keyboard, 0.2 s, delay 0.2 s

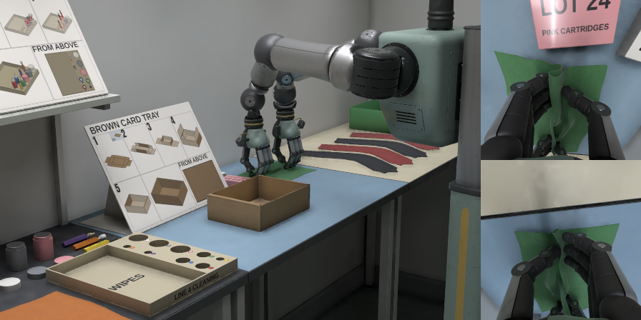R 146 628 2410, 3 100 -2, 79 -4 -61, 3, tips 0 -10 144, 23 11 147, 0 12 147, -23 12 147. L 42 628 2284, 4 100 -4, -79 5 61, 3, tips 0 10 144, 23 -11 146, 0 -11 147, -23 -11 146. Base. Camera 646, 0 25 97, 100 1 0

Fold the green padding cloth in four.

R> a1 w1 z17 thumb 0 -4 0 index 0 3 0 middle 0 1 0 ring 0 2 0 L> a1 w1 z20 thumb 0 4 0 index 0 -3 0 middle 0 -3 0 ring 0 -3 0
